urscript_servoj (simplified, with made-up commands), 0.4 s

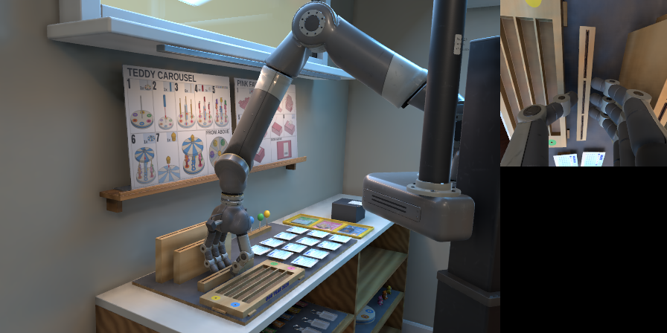R joints -50 49 3 106 -13 25 12, 391 415 43, 4 3 -100, 78 63 5, 20, tips 0 -22 174, 30 21 177, 0 21 177, -30 21 177. Torso joints 802. Base. Camera -671 697 478, 94 -30 -14, -30 -95 3
servoj([-0.8660, 0.8577, 0.0444, 1.8573, -0.2275, 0.4411, 0.2120])
rq_move(221)
set_thumb([0.000, -0.022, 0.174])
set_index([0.030, 0.021, 0.177])
set_middle([0.000, 0.021, 0.177])
set_ring([-0.030, 0.021, 0.177])
set_torso([0.802])
set_base([0.000, 0.000, 0.0000])

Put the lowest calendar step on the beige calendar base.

servoj([-0.8661, 0.8586, 0.0445, 1.8561, -0.2274, 0.4418, 0.2119])
rq_move(252)
set_thumb([0.000, -0.003, 0.166])
set_index([0.030, 0.010, 0.173])
set_middle([0.000, 0.010, 0.173])
set_ring([-0.030, 0.010, 0.173])
set_base([0.000, 0.000, 0.0001])
